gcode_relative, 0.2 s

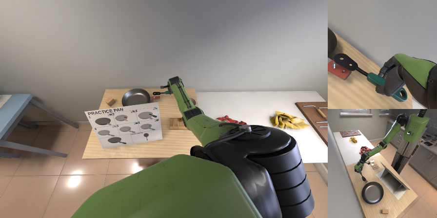R 648 -303 101, -3 -2 -100, 95 -32 -2, 21, tips 15 24 124, 24 60 125, 6 61 125, -10 43 56. Base. Head -22 59. Camera 113 -26 801, 48 -20 -85, -38 -92 0

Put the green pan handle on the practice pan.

G91 G1 X-1.5 Y2.4 Z-0.7 A-0.3 B0.1 C0.7 S6.8
